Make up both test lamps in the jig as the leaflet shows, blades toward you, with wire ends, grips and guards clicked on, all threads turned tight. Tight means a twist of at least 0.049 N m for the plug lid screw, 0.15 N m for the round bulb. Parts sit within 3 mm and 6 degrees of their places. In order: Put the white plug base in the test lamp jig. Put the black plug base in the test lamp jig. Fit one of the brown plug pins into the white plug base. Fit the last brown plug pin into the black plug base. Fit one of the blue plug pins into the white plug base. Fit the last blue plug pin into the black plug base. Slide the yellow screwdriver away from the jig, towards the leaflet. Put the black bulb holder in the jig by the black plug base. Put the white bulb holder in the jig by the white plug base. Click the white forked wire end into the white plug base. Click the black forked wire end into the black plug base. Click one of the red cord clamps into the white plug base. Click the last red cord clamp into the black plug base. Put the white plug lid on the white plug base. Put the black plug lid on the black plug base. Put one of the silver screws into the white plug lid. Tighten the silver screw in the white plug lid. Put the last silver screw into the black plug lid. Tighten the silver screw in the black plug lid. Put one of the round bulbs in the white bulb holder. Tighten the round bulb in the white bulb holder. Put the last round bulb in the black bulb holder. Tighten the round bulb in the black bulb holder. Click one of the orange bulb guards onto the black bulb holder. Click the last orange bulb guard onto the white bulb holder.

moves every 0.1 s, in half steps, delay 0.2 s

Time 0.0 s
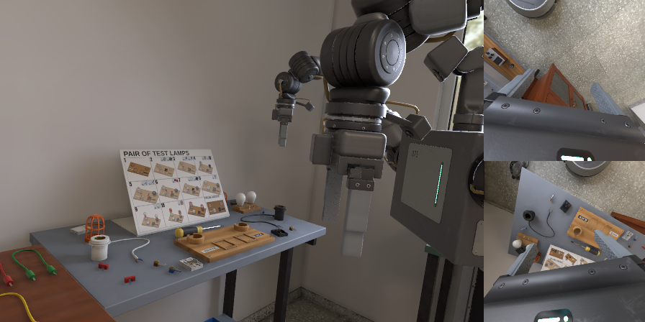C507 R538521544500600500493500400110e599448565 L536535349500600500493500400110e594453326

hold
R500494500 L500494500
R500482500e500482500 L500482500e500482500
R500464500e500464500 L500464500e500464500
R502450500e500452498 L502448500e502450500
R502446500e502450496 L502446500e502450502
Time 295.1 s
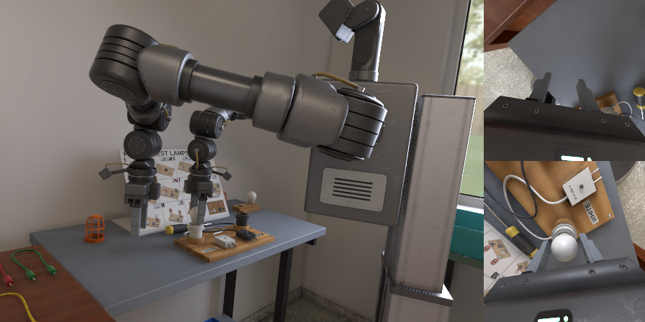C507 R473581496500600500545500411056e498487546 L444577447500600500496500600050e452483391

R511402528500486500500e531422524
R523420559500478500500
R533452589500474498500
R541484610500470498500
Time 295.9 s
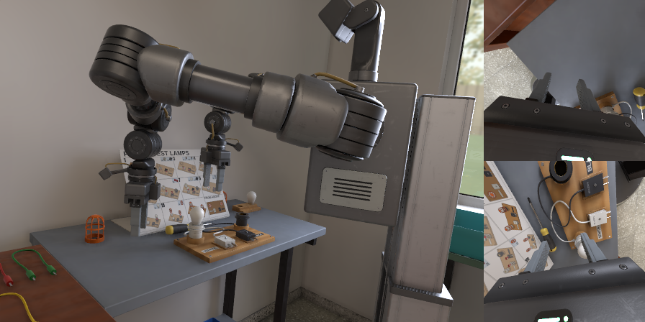C507 R483561521499600499567500426061e514470566 L444577447500600500496500600050e452483391

R542508612500470500500
R540508614500470500500
R540508614500468500500e583510559
R540508612502468500500e584508553
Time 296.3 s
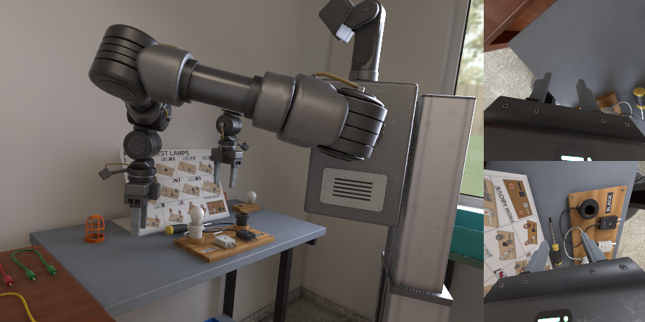C507 R491562544500600499582500442061e530471582 L444577447500600500496500600050e452483391

R543508610502468500500e583512547
R543508610502470500500e583516543
R542508612500470500500e580518536
R542508614500468500500
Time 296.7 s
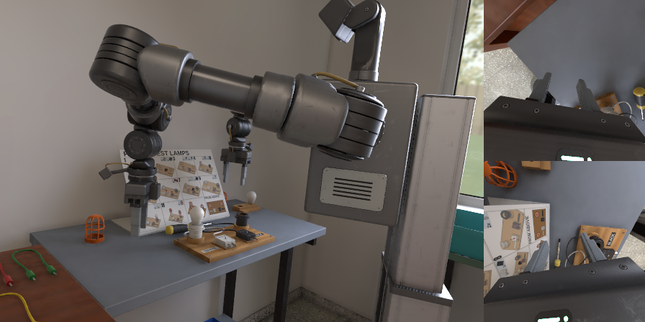C507 R499564566500600500592500462061e547474594 L444576447500600500496500600050e452483391

R540508614502468500500
R540506614502468500500
R542508614502468500500
R542510612502468500500e549514512
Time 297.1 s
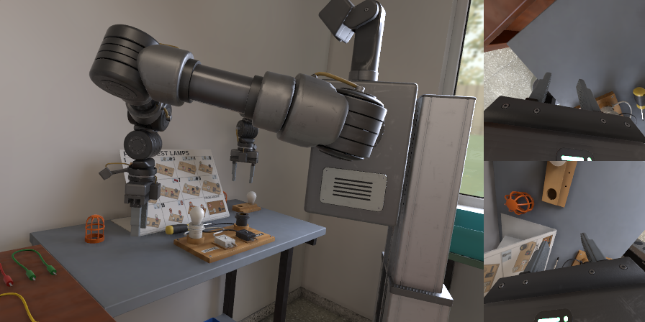C507 R508566589500600499598500482061e563478601 L444577447500600500496500600050e452483391

R541516610502470500500e533508506
R534528599502470500500
R528542582502468500500
R517550555502468500500
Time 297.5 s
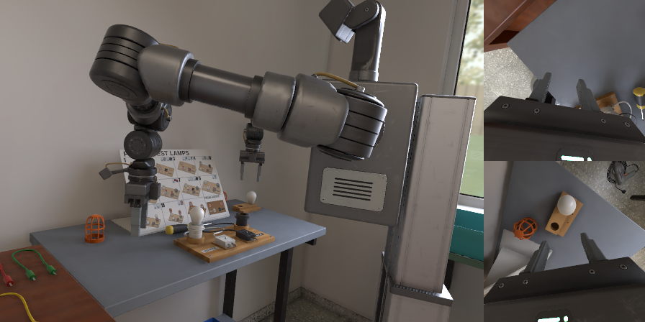C507 R516569612500600499600500504061e573481603 L444577447500600500496500600050e452483391

R508548529502470500500e497532506
R503538510502474500500e498526504
R502526502502480500500e498520502
R498514500e502516502
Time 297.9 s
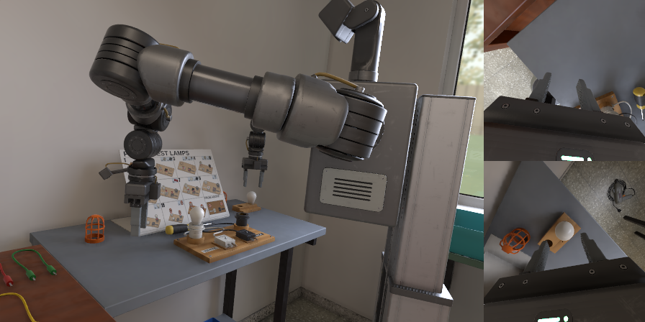C507 R520578622500600499597500525061e574486604 L444576447500600500496500600050e452483391

R498506500e502512502
Re502508502
R500502500
hold
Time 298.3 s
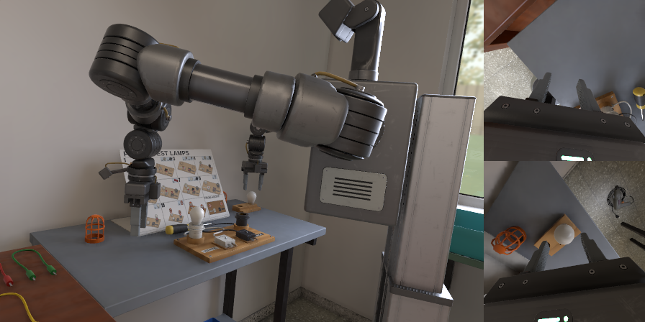C507 R520581622500600500595500531061e574490605 L444576447500600500496500600050e452483391

hold
hold
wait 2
R500518500
R500536500
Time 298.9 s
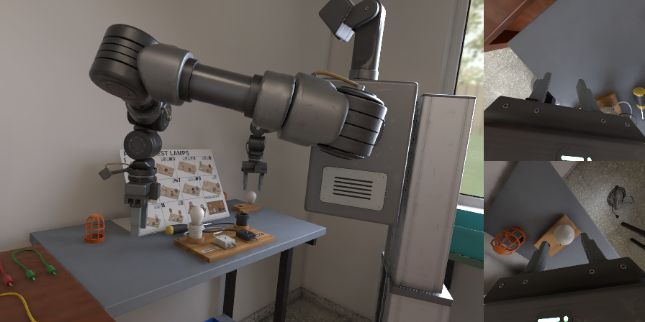C507 R520581622500600500595500531061e574490605 L444577447500600500496500600050e452483392

R500546498
R498542500
R500532500e494524499
R502522500e498520500
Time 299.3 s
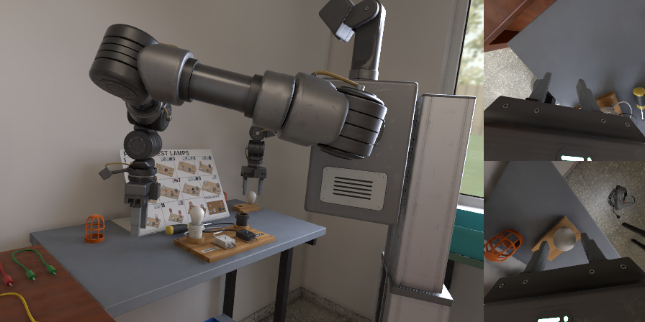C507 R520588622500600500595500531061e573493605 L444577447500600500496500600050e452483392

R500512498e500512500
R500506500e498500500
hold
hold
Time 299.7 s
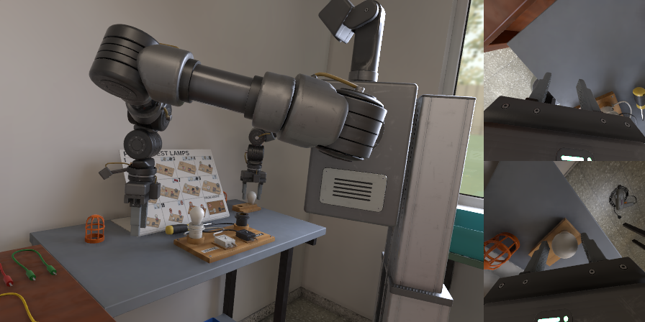C507 R519592622500600500595500531061e572496605 L444576447500600500496500600050e452483391

hold
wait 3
R500500498500500500478
hold
R500500500
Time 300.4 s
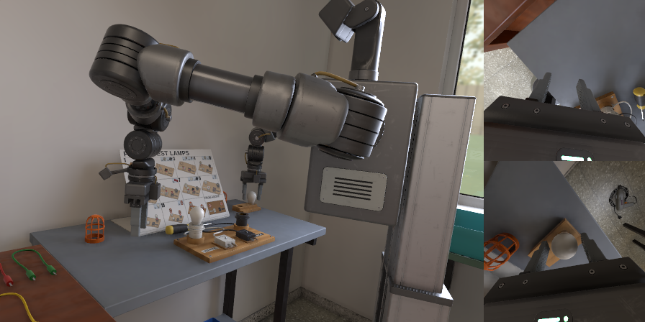C507 R520592622500600500595500531061e572496605 L444577447500600500496500600050e452483392

hold
hold
R500500500500500500495
R500486500500488500500
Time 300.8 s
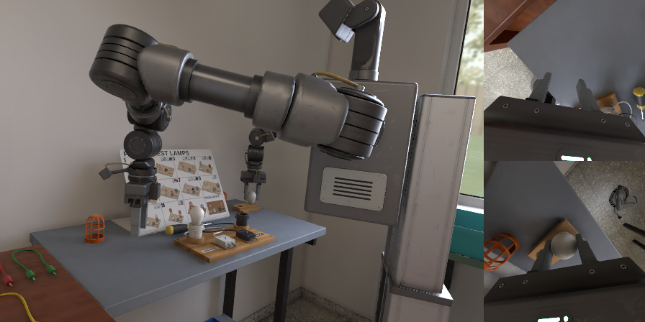C507 R520592622500600500595500531043e572496605 L444577447500600500496500600050e452483392

R500464498500470500500
R498446484500446500500
R496442455500422500500
R491450428500404500500
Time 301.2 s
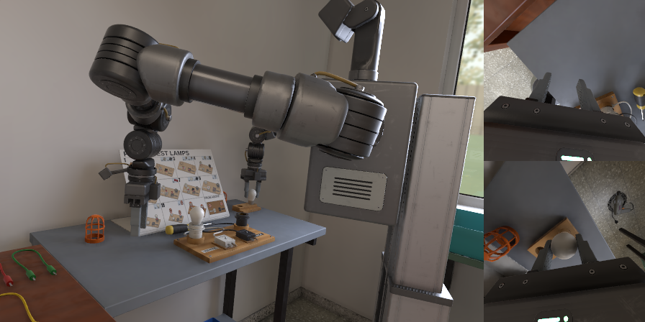C507 R520588622500600500590500544043e572495605 L444577447500600500496500600050e452483392

R489462412500398500500
R488472404500398498500e494476497
R488478400500400498500e481474494
R489482398498400500500e475476493
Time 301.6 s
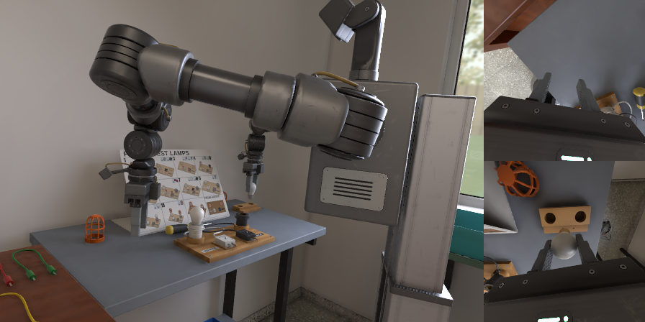C507 R518579607500600501544500590043e575490605 L444577447500600500496500600050e452483392

R489484398498400500500
R487482396498398500500
R487484396498398498500
R487484396498398498500
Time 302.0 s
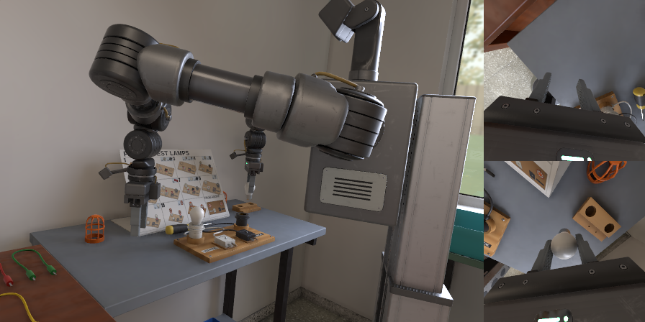C507 R515575587500600501476499597043e571485604 L444576447500600500496500600050e452483391

R487484398498400500500e440472478
R489484398498400500500e435470474
R489484398498400500500e428470467
R489486398498398500500
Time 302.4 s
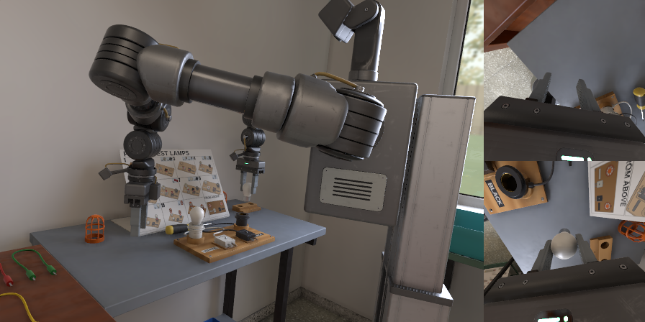C507 R513572567500600501419500558043e560481600 L444577447500600500496500600050e452483392

R488486402500398500500
R489492410500398500500
R492498420500400498500e429486457
R494506437498400498500e442494463
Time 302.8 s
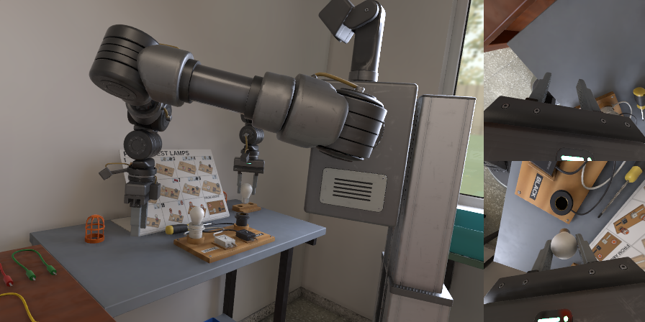C507 R510569547500600501400500491043e545476593 L444577447500600500496500600050e452483391

R496512455498398500500e457502470
R497516473498410500500
R499518488500428500500
R500514498500454500500
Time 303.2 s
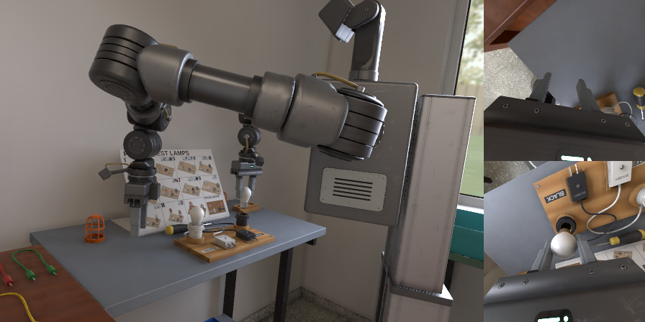C507 R509571535500600500430500429043e532474585 L444577447500600500496500600050e452483392

R500508500
R500504500
hold
hold
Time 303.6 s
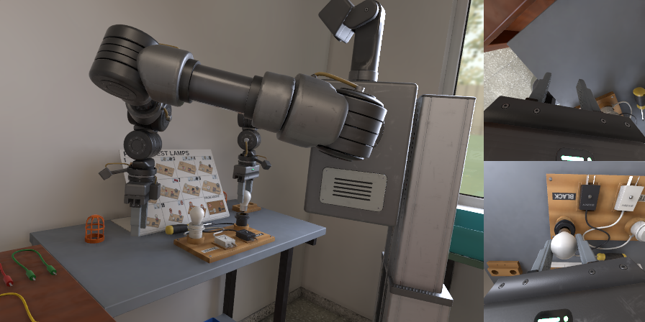C507 R509573534500600500452500412043e530477584 L444577447500600500496500600050e452483392

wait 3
R498508500
R498518500
R500524500
R500524502
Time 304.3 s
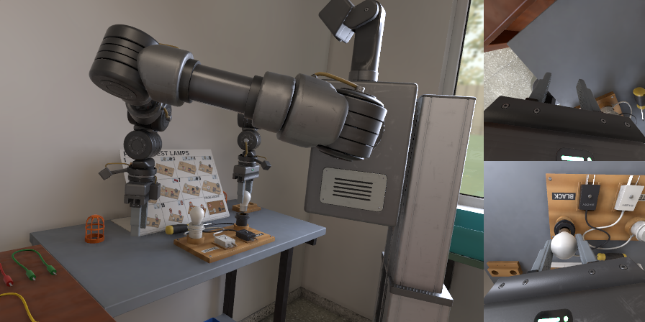C507 R509574534500600500452500412043e530477584 L444576447500600500496500600050e452483391

R500520500
R500514500
hold
R500502500
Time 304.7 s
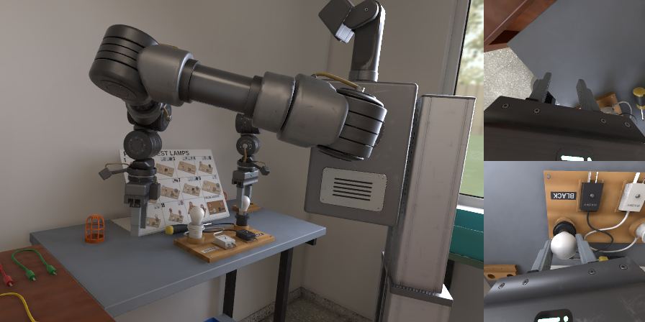C507 R509578535500600500452500412043e528481584 L444577447500600500496500600050e452483391

hold
hold
R500502500500544502500e502496502
R500502500500592502500
R500502500500618502500
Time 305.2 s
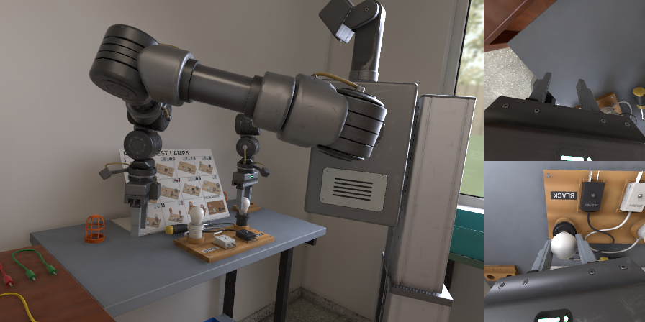C507 R509579535500600501452501412043e528482584 L444577447500600500496500600050e452483391

R500502500498620500500e504500502
R500502500498618502500
R500502500500620502500
R500502500500620502500
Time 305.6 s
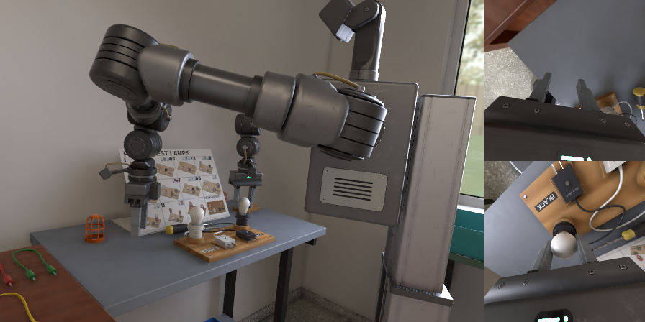C507 R509579535500600501407501464043e528481584 L444577447500600500496500600050e452483391

R498502500500620502500e500498500
R498502500500618502500
R498502500500620500500
R498502500502622502500
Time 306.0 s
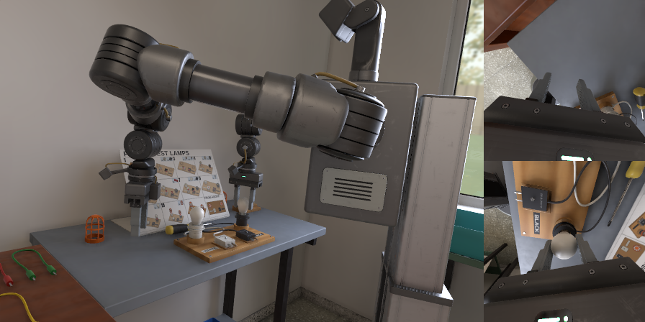C507 R509579535500600500411501545043e528482585 L444576447500600500496500600050e452483391

R498500500502620502500e497496496
R500500502502620502500
R500502502502620500500
R500502502500618500500e498498498
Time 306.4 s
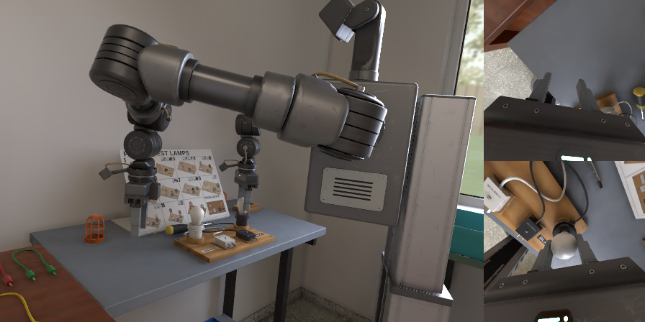C507 R509580534500600500473500596043e528482585 L444577447500600500496500600050e452483391

R500500502500620500500
R500500502502620500500
R500500500502620498500
R500500500502620498500e493496493
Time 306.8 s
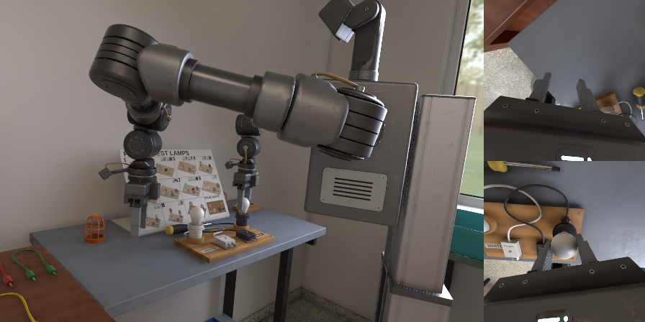C507 R509580534499600499553501585043e529481585 L444576447500600500496500600050e452483391

R502500500500620498500
R502500500500620500500
R502500500500618500500e498498498
R502502500500620500500
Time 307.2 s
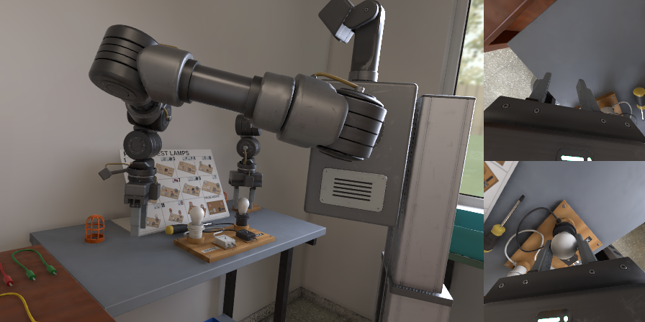C507 R509580534500600500598500518043e528481584 L444577447500600500496500600050e452483391

R500500500500620498500
R500500500500620498500e496498498
R500500500498620500500
R500500500498620500500e502496500
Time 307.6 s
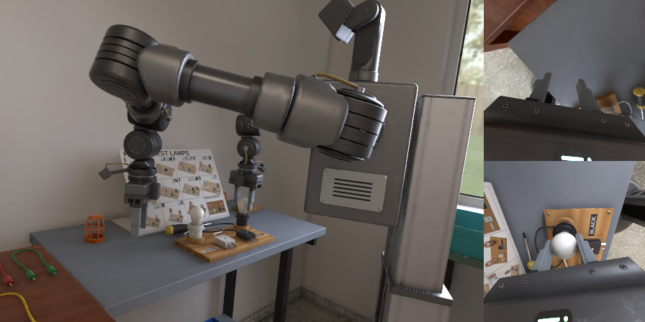C507 R509580534499600500580501440043e528481584 L444577447500600500496500600050e452483391

R500500500498610500500
R500500500500574500500
R500500498500532500500
hold
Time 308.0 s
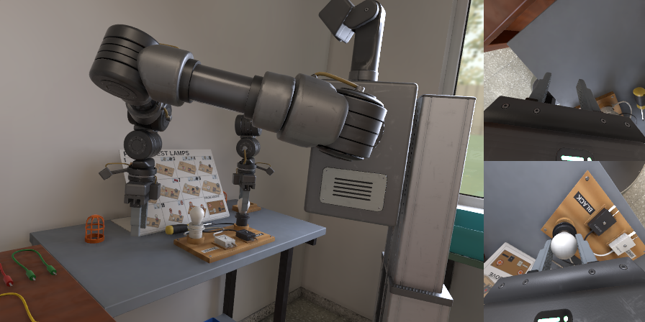C507 R509580535500600500512500401043e528481584 L444576447500600500496500600050e452483391

hold
R500500500500500500514
hold
hold
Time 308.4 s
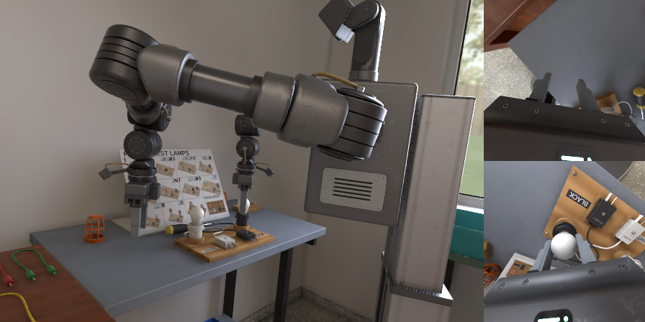C507 R509580535500600501497501400043e527481584 L444577447500600500496500600050e452483391

hold
R502500500498494500500
R502500500500454500500
R500500500500412500500e500498500
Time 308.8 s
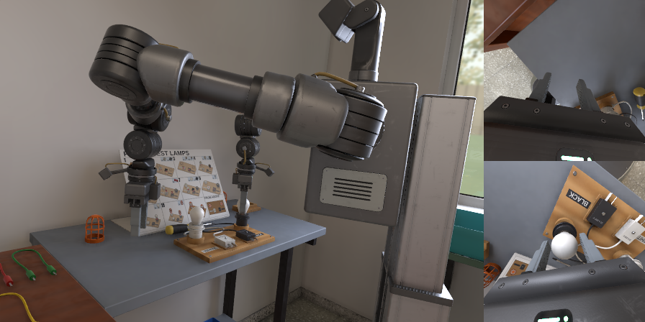C507 R509580535500600501497501400057e527481584 L444577447500600500496500600050e452483391

R500500498500388500500
R500500498500382500500
R502500500500382500500e500498500
R502500500500380500500
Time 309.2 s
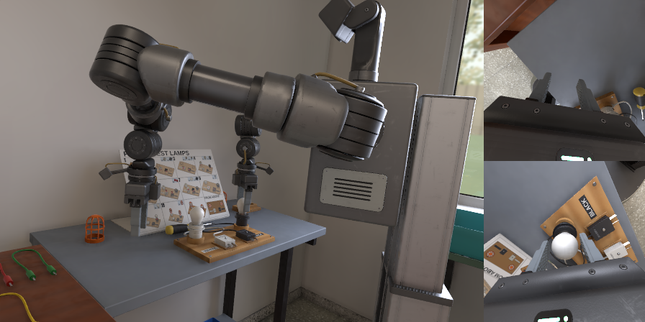C507 R509580534500600500546500411057e528481584 L444577447500600500496500600050e452483391

R500498500500382500500
R500500500500380500500
R500500502500380500500e502498500
R500500500500382500500
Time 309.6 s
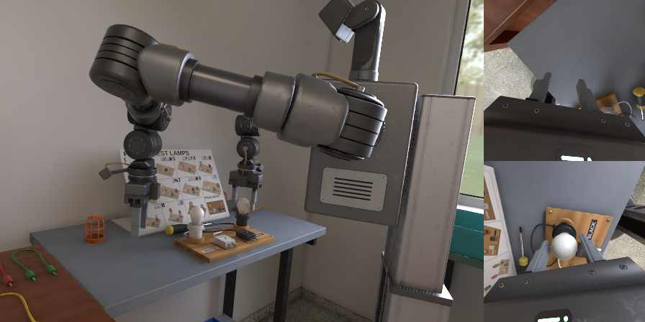C507 R509580534500600500599500483057e528482584 L444577447500600500496500600050e452483391

R500498500500380500500
R502500500500382500500e502500502
R502500500500380500500
R500500500500382500500
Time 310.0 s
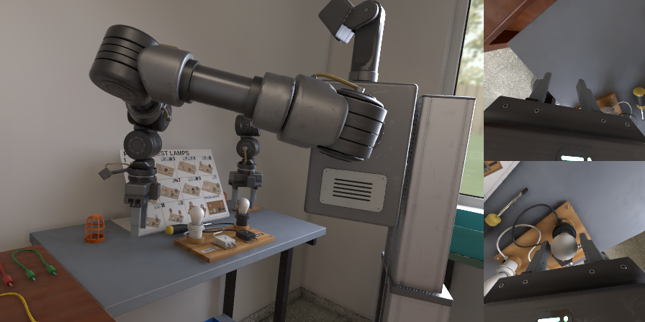C507 R509580535500600500585500552057e528482584 L444577447500600500496500600050e452483391

R500500500500380500500e501500504
R500500500500380500500
R500500500500382500500
R500500500500382500500e502500502
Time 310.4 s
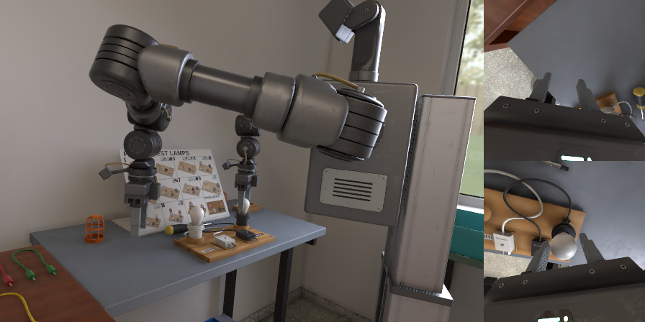C507 R509580535500600500519500598057e528482584 L444577447500600500496500600050e452483391

R500498500500382500500
R500498500500380500500
R500500500500382500500e502498502
R500500500500382500500
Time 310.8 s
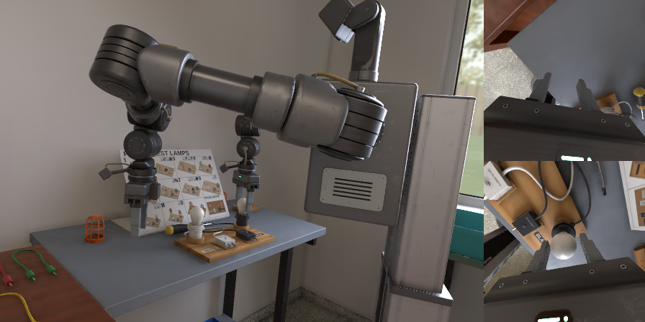C507 R509580535500600500440500580057e528482584 L444577447500600500496500600050e452483391

R498500500500380500500
R500500498500382500500e500500500
R500500500500382500500
R500500500500382500500
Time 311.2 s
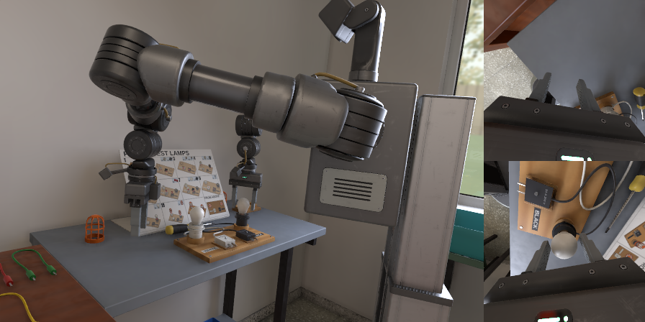C507 R509580535500600500401500510057e528482584 L444577447500600500496500600050e452483391

R500500500500380498500e500500502
R500500500500388500500
R500498500500428500500
R500500498500470500500
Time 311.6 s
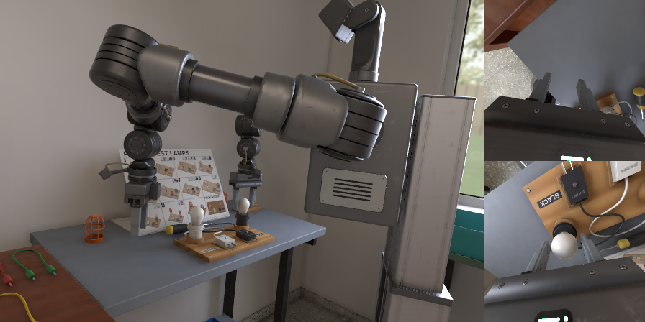C507 R509580535500600500425500434057e528482585 L444576447500600500496500600050e452483391

hold
R500500500
hold
R500500500500500500482
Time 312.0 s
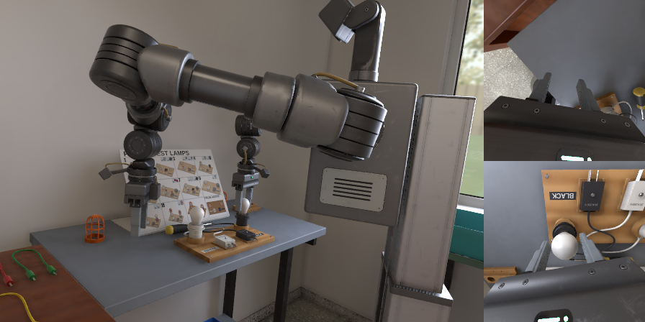C507 R509580535500600500450500413057e528483585 L444577447500600500496500600050e452483391

hold
hold
hold
hold
R500500500500500500495
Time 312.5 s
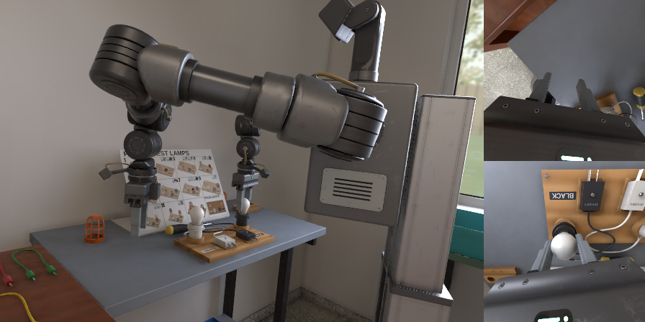C507 R509580535500600500450500413043e528483585 L444577447500600500496500600050e452483391

R500500500500526500500
R502500500500570500500e500494500
R502500500500604500500
R500500500500616500500
R500500500500618500500
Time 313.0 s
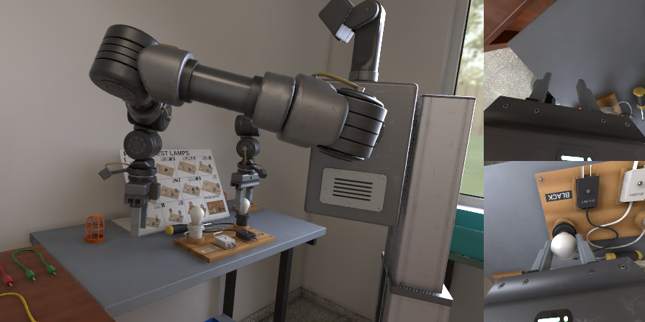C507 R509580535500600500433500426043e528482584 L444576447500600500496500600050e452483391

R500500500500618500500e500496500
R500500500500620500500
R500500500500618500500
R500500500500618500500e500498498
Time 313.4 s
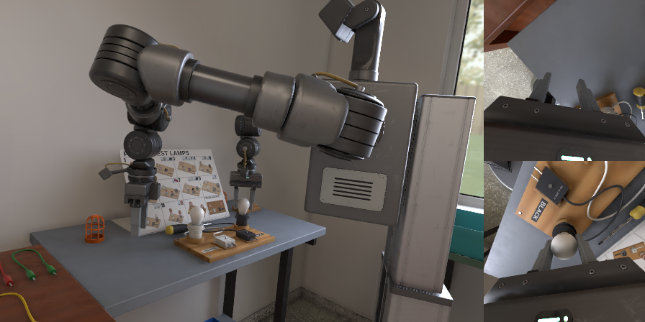C507 R509580535500600500400500498043e528482584 L444577447500600500496500600050e452483391

R500500500500620500500
R500500500502618500500
R500500500502618500500
R500500500502618500500e498496500
